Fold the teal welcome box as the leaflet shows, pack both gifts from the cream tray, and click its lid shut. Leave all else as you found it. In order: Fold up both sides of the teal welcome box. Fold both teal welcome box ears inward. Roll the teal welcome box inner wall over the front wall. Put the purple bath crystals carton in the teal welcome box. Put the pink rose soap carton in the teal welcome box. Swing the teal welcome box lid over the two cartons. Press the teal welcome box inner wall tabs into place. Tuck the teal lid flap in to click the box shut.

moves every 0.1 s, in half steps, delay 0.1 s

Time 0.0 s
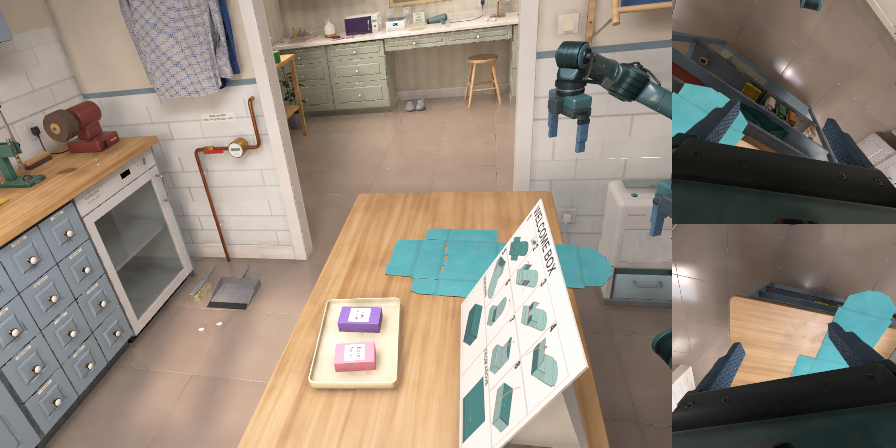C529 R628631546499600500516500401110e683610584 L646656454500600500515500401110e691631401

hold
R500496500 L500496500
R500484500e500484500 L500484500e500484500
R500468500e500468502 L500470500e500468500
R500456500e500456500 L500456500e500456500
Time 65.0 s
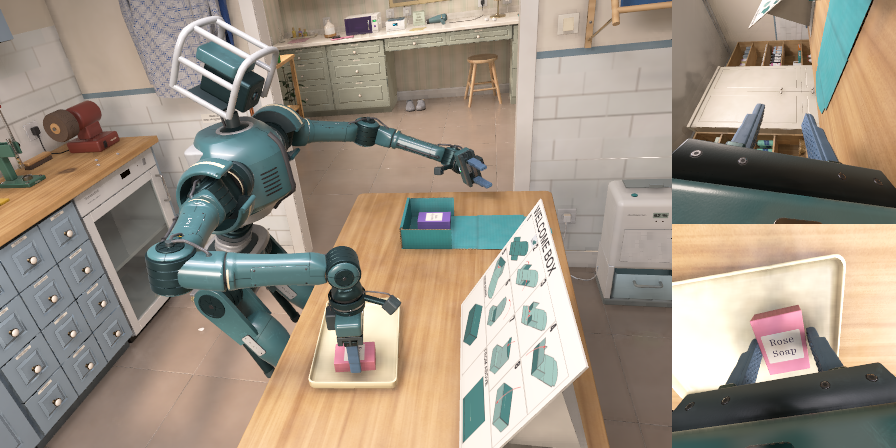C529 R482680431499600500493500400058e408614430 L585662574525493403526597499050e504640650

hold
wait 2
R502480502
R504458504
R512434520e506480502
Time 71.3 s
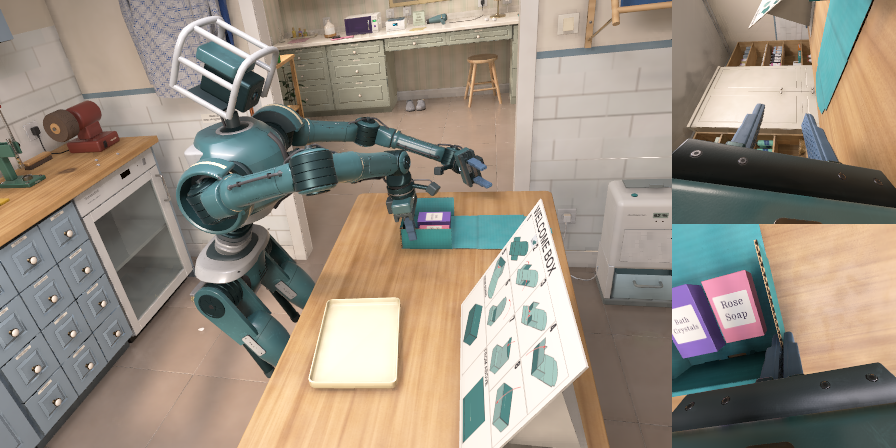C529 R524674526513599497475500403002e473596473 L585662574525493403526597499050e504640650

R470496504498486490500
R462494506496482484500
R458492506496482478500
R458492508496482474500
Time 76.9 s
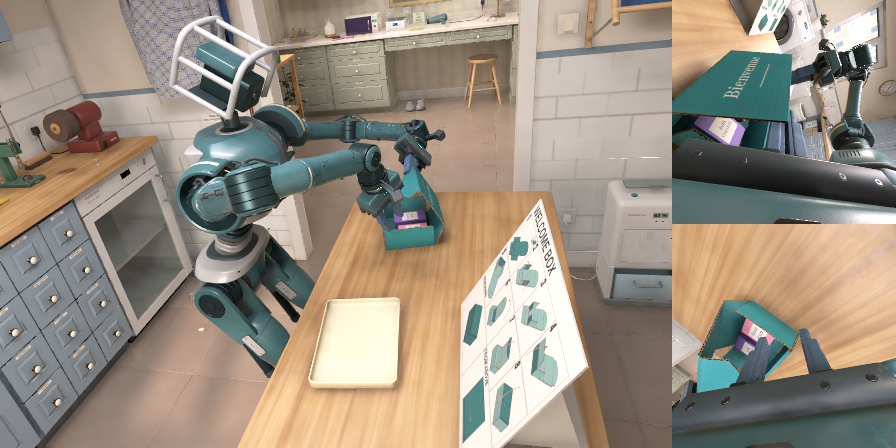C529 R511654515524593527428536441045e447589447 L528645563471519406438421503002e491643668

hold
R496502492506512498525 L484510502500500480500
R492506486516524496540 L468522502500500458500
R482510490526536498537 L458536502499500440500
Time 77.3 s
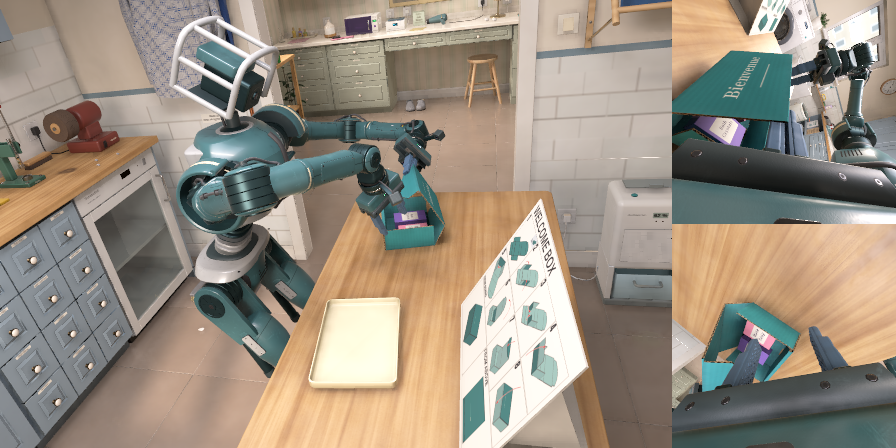C529 R511654514526593527425537445068e446589446 L527646563472520406434425504002e490643669

R476516498530542500500 L452548502497500428500
R482518504520530500500 L452558502497502426500
R490516510504512500500 L454558504499502434500
R498518518496502500500 L464548504500502454500
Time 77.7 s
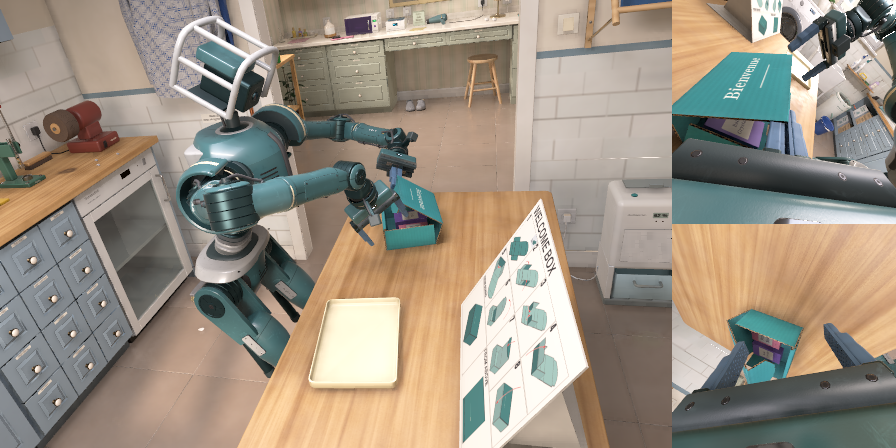C529 R507657513535587536415546473104e438593441 L517656564485528405407465505002e481643677

R502518534496500498500 L476532502502502476500
R505518570494502498500e562470549 L488516500502502490500
R509516606492504498492e591458583
R515512630492504498500e601460607
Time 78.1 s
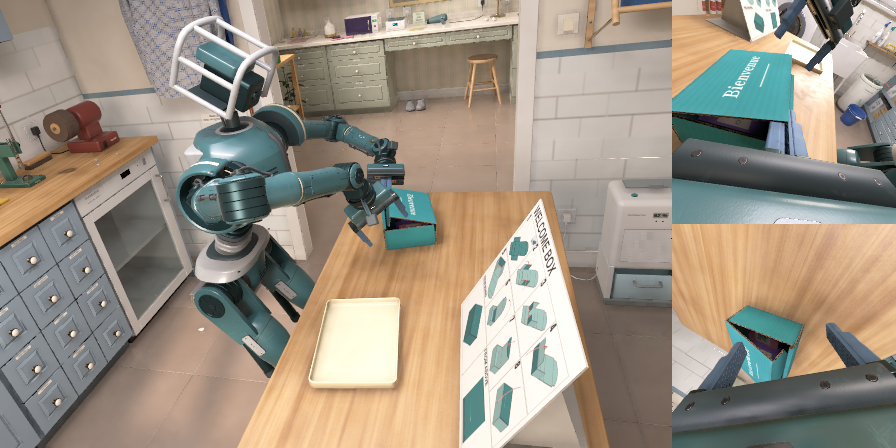C529 R507661522536587532415545473105e446590446 L511663564491531405401487505002e476644680

R519510628494504498480e593474615 L500500502
R521512606e573490597 L500500502502500498500
R523514576 L500500502502500498510
R516508538
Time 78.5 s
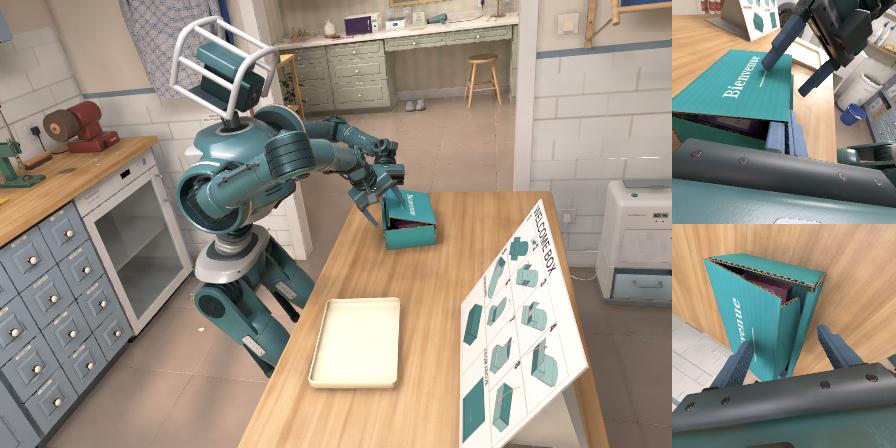C529 R511664547538589526415544473084e466584470 L511663564491530405401487505002e476644680

R506502512
hold
L500498502
L502492524
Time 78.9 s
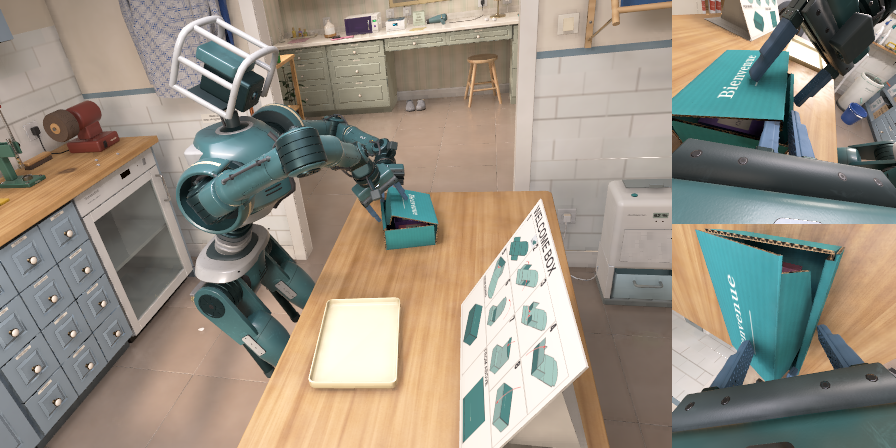C529 R513665552539588526415545474084e469585474 L511663564491531405401487505012e476643680

L506484548
L517480560
L531486560
L566500545498504498500
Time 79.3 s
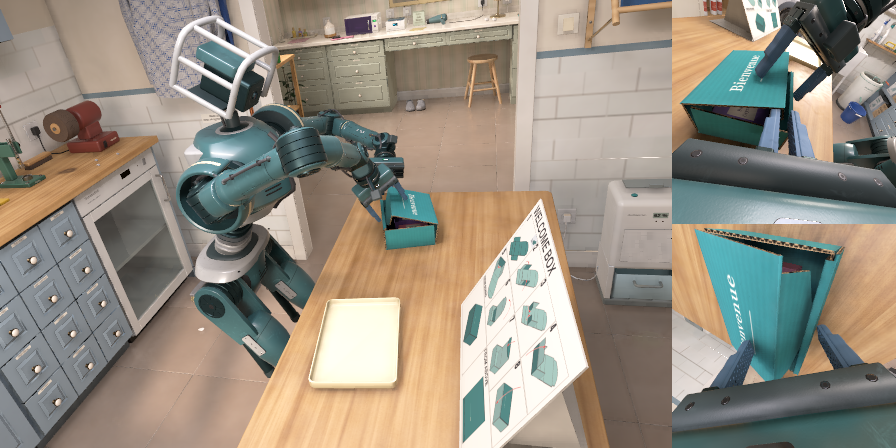C529 R513665552539588527415545474084e469585474 L513661573491531405401487505012e472638685

L604514527498508494500e548540462
L624526505500508494500
L628532491500508494500
L618536473500510494500
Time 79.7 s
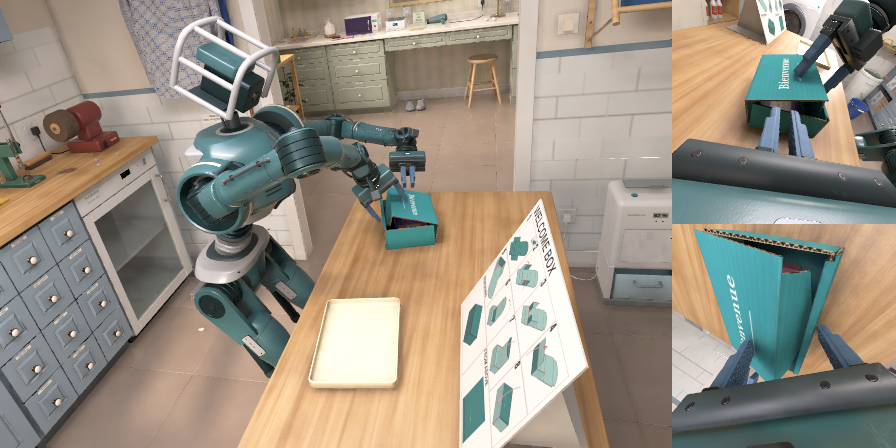C529 R513665552538588527415545473084e469586474 L533663580488531406401491510012e480644678

L602534455500510492500
R502504500 L567528425500508492500
R504508498 L527522406502508492500
R502512498 L489512408500508492500
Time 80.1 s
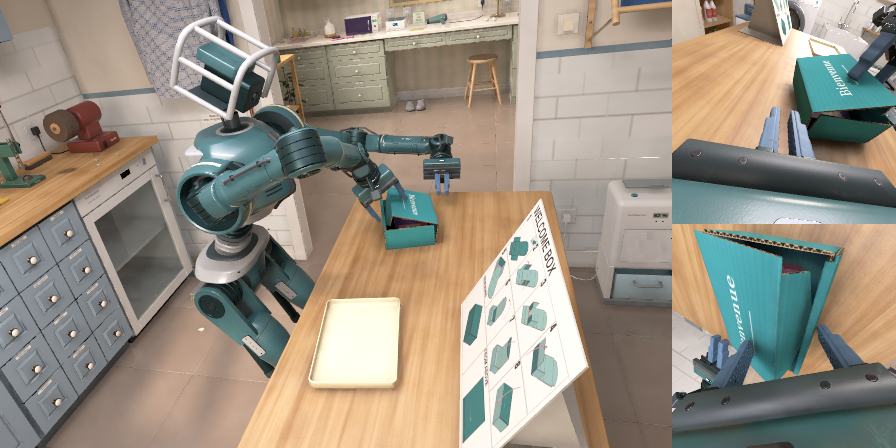C529 R513665552538588527415545473084e469586474 L554670570482530406402496517012e496652656

R504516500 L465506426500506494500
R502518500 L456504454500502496500
R502518500 L456500478
R500518500 L472502494500500500500
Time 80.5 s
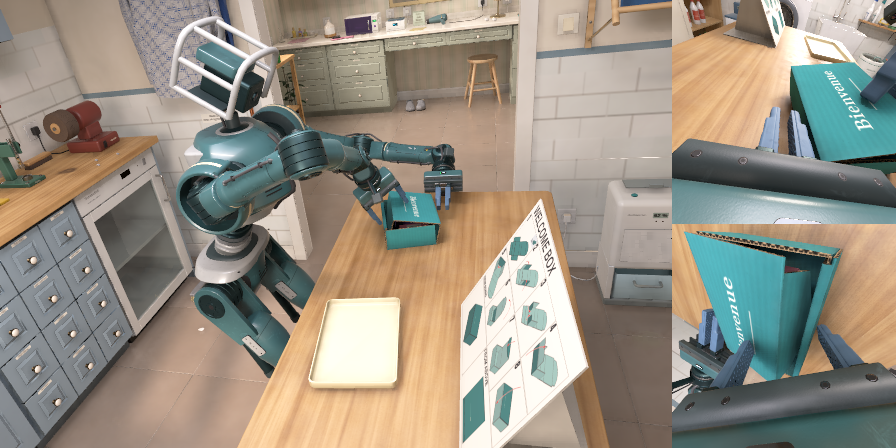C529 R514668552538588527415545473084e470587474 L548671554479531407402500522012e499655649

R502518500 L486502496
R502518500
R502520500500500498505e506504506 L500502498
R500520500 L508502498
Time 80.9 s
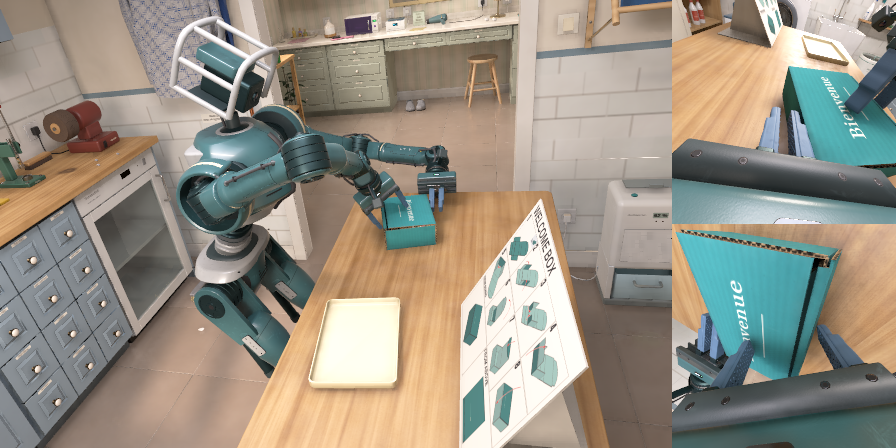C529 R514671552538588527415545473084e471589474 L545671554479531407402500522012e497655652

R498522500 L512502498
R494522500
hold
hold
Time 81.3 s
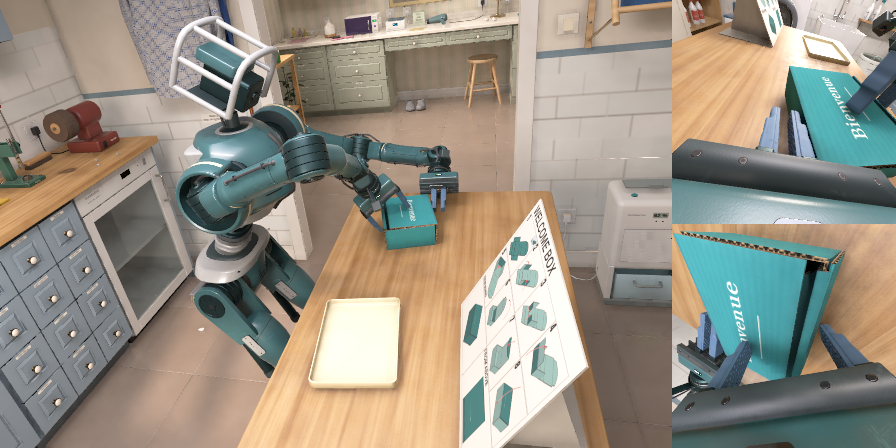C529 R514672552542587527416548474091e471589475 L546671553479531407403500522012e498655650

hold
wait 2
L504500500
hold
hold
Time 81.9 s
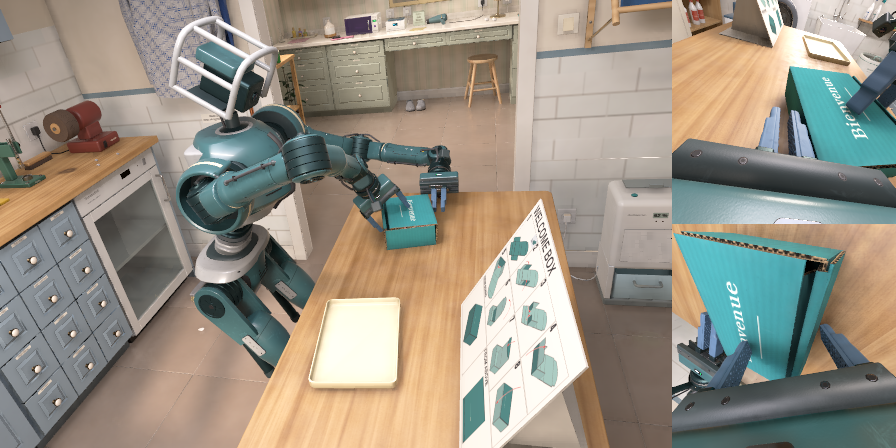C529 R514672552542586527417549474091e471589474 L546671553479531407402500522012e498655650

hold
R492510500
R490502500
R492492500
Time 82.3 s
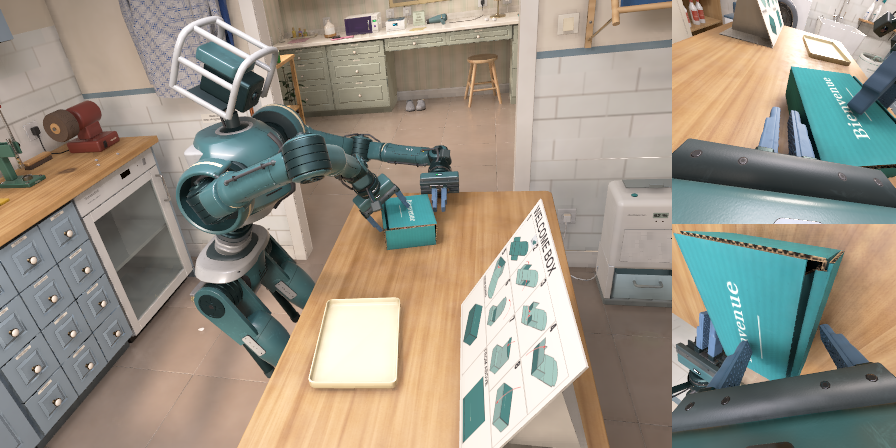C529 R514672552541587527416548474090e471589474 L546671553479531407402500522012e498655650

R494486500
R498486500
R500494500500500502500
hold
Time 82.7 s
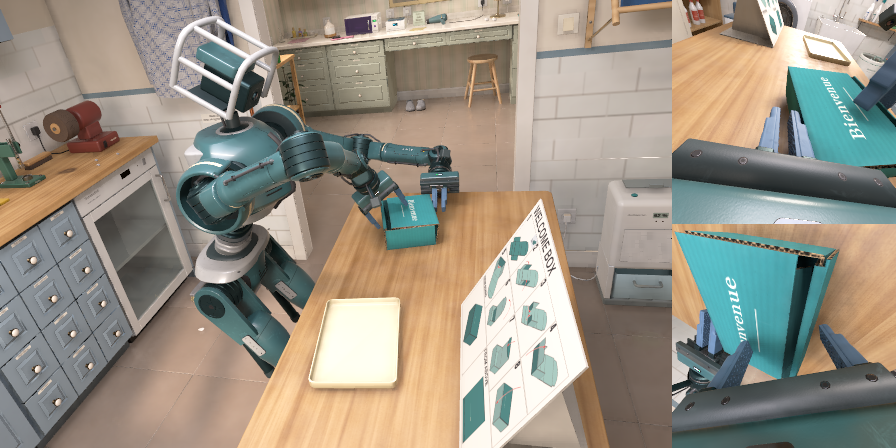C529 R513669552539588527415546473089e470588474 L547671553479531407402500522012e498655650

hold
R502500502500500500491
R506502502 L498500500
R506504502 L492500502
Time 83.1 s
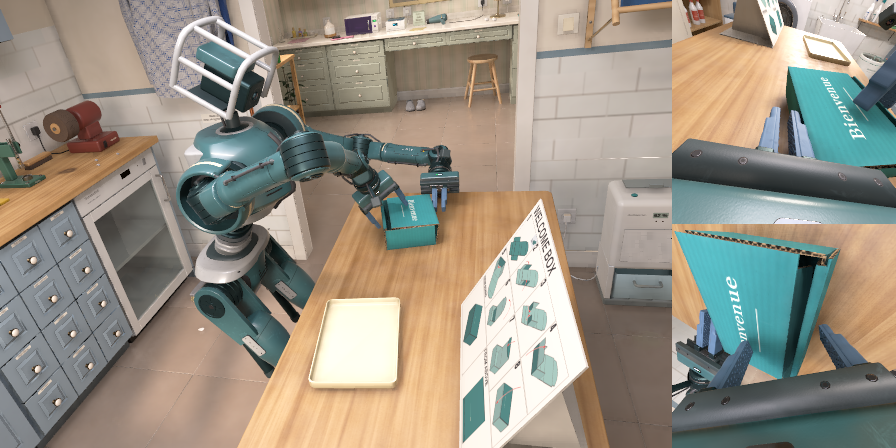C529 R513669552539588527415545473084e470588474 L547671553479531407402500522012e498655650

R506504502 L488502502
R504508500 L490502500
R502510500 L492502500
R502516500
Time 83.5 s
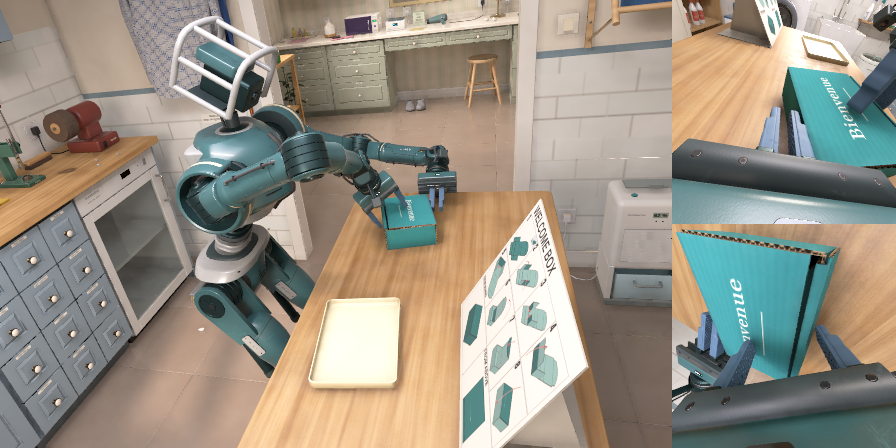C529 R513670552538589527415545473080e471588475 L545671554479531407402500522012e497655651

R500518500
R498524500e506506506
R496528500
R496528500
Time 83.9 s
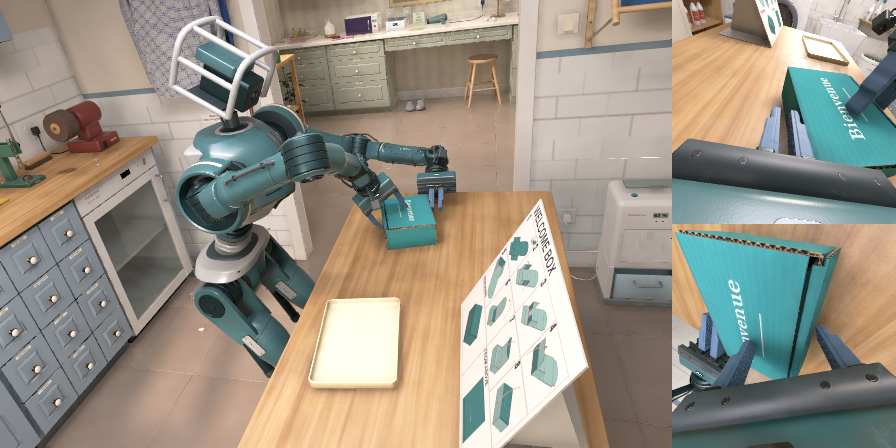C529 R513671552541587527416548474081e471589475 L544671554480531407402500522011e497655652

hold
hold
R498514500 L502502500
R498502500 L506502500
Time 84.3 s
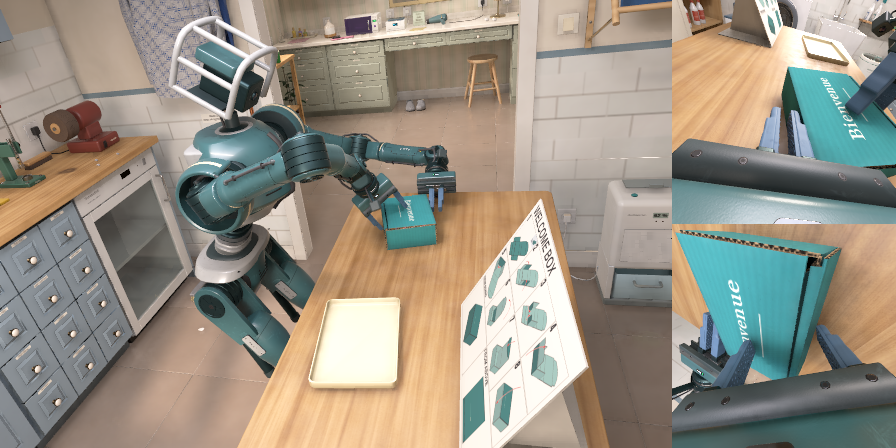C529 R513671552542586527417549474081e471589475 L544671554479531407402500522011e497655652

R494492500 L512502500
R490486500 L518500498
R492488500 L512498498
hold
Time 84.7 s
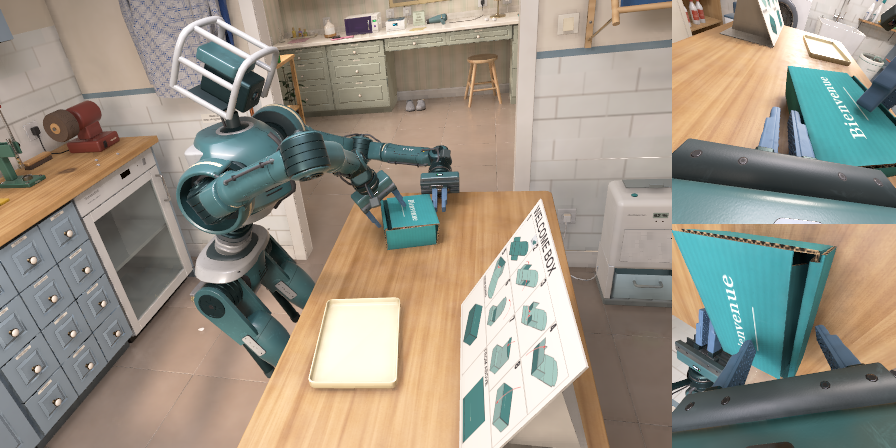C529 R512669552539588527415546473080e470588474 L547671553479531407402500522012e498655650

L502500500
hold
R500498500
R502494500 L506502500
R502488500 L514502500
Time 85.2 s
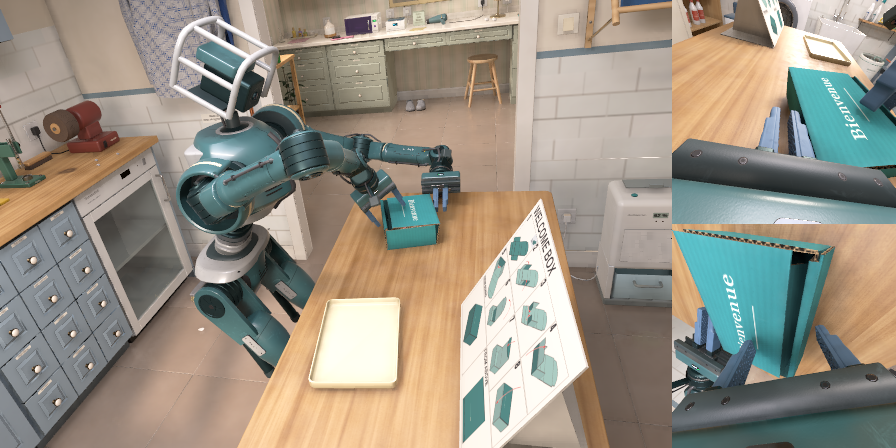C529 R512669552539588527415545473080e470587474 L547671553479531407403500522012e498655649

R504488500 L516502500
R504490500 L514500500
L510500500
R500498500
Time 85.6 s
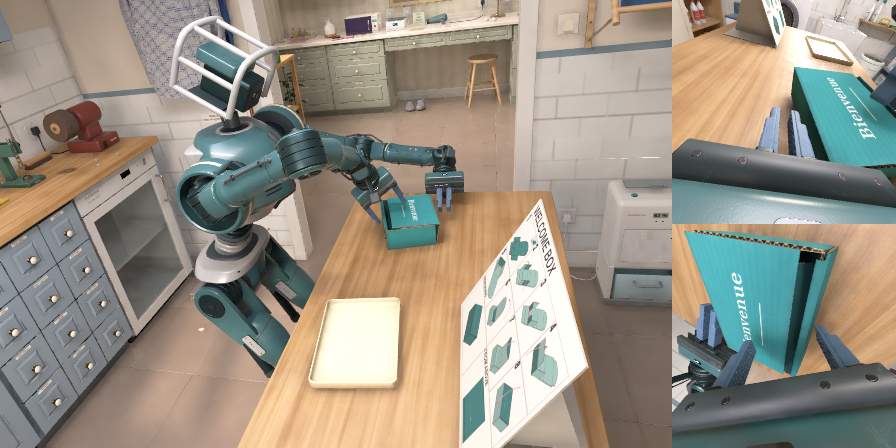C529 R513666552539588527415545473080e469586474 L550671553479531407403500522012e500655647

hold
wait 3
L498500500
hold
hold
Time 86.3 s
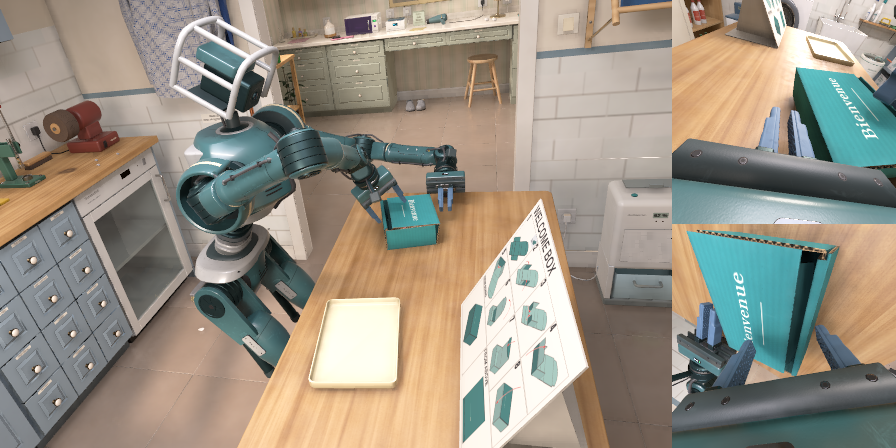C529 R513666552539588527415545473080e469586474 L551671553479531407403500522012e500654647

hold
R498492498494510512500 L500486500510496502500
R494482494490518522500 L498472500520494506500
R490478490488520526500 L494462502524494506500
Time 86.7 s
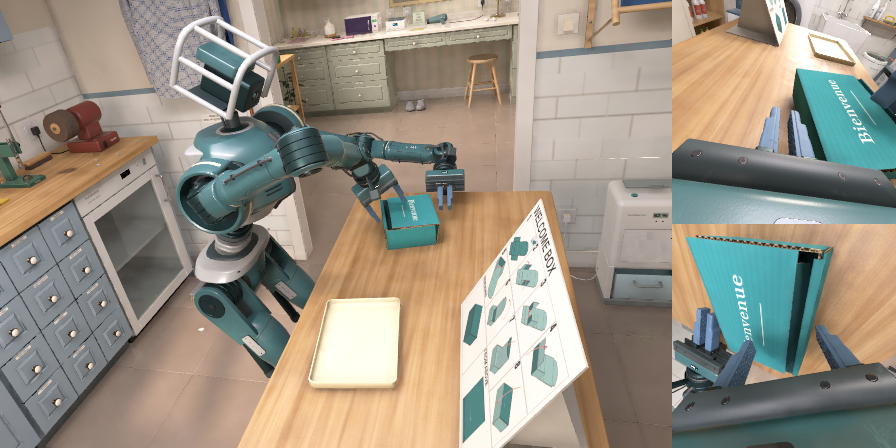C529 R513666552536590524413542475080e470585475 L551670553480533408402499521012e500653647

R488482482488520526460 L488460504524492506500
R486490476488520526460 L480462508524492506500
R484496474488520526460 L470470512524492508533
R486502474488520526460 L464480512524494508500e498460528
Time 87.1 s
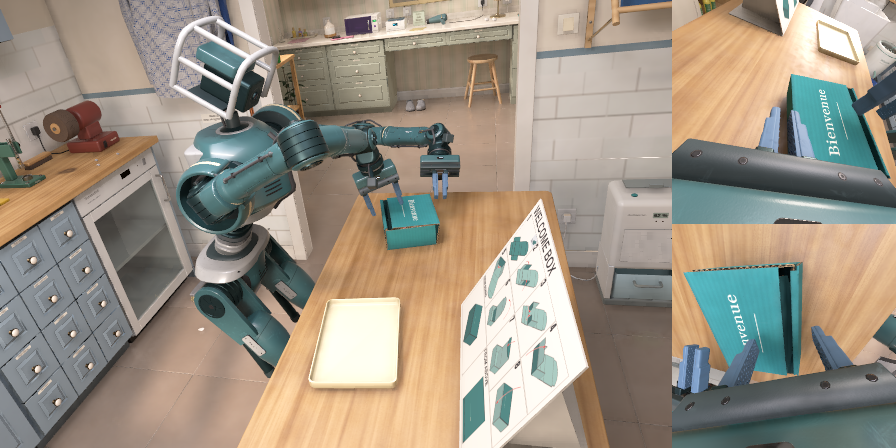C529 R510662548519598510403520488066e470583478 L547661555483551416401490514013e502644652

R488508476488520526460e508502516 L460490512524494506500
R490510480490516522462 L460500512524494506500
R494506486492512516500 L464504512522494506500
R496504492 L470506510516494506500
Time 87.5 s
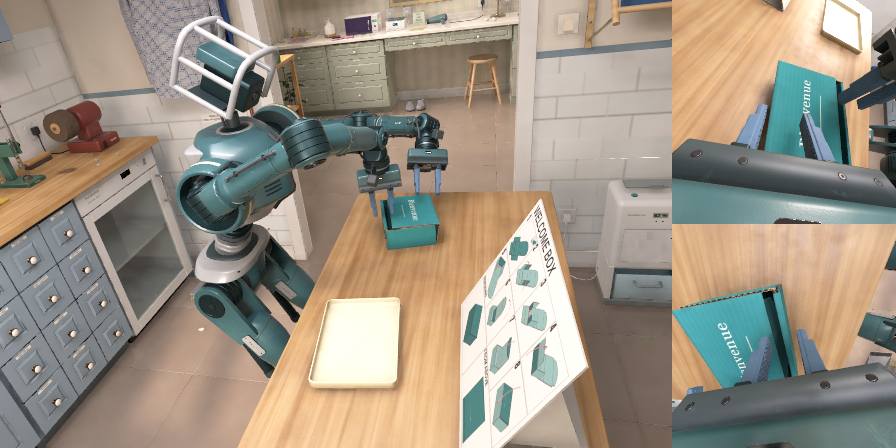C529 R507663543502600501400502501030e471584481 L539660557485565425402484506045e502637657

L478506506512496504500
R500500498 L488504504
L496502502
hold
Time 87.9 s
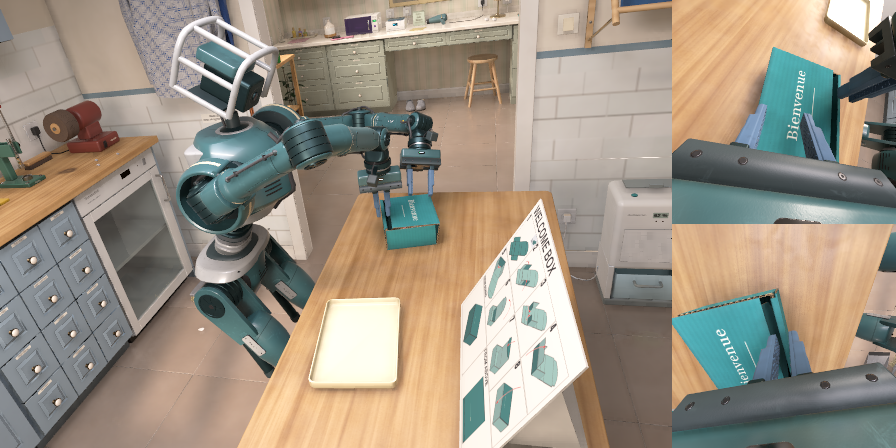C529 R507663542500600500400500502014e472584481 L535661559485570430402481502045e501635659

hold
R500512500 L502502500
R500524500 L506504500
R500530500 L504508500
R502528500500502500486 L502510500
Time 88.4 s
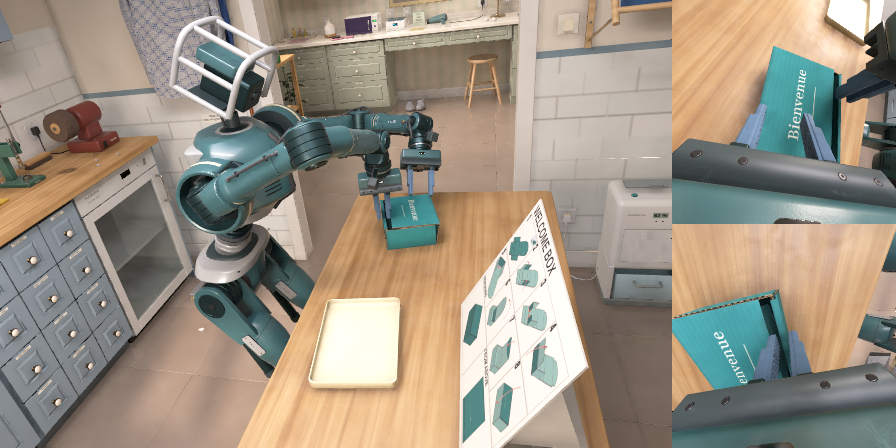C529 R507665542500600500400500502014e473585481 L535661559485569430402481503045e501635659

R502524500 L500510500
R502516500 L502512500
L502514500
L504514500
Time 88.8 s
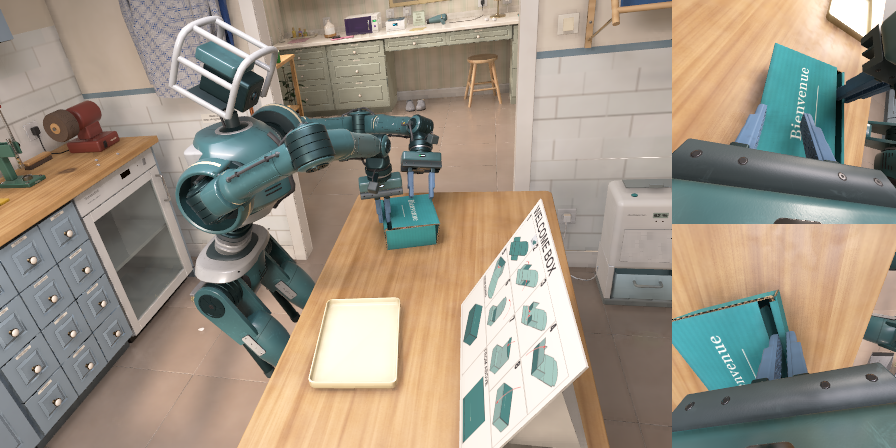C529 R507668542501600500400501503009e473586482 L535663559485569430402482503045e501636659

L510510500
L516510500
L520512500
L518510500
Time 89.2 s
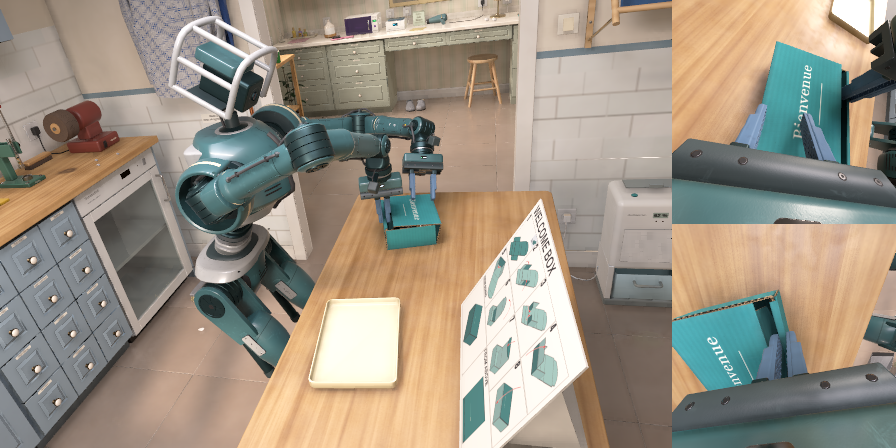C529 R507668542501600500400501503009e473586482 L536664559485569429402482503045e501636658

L510508500
hold
L502506500
hold
R500514500500498502510
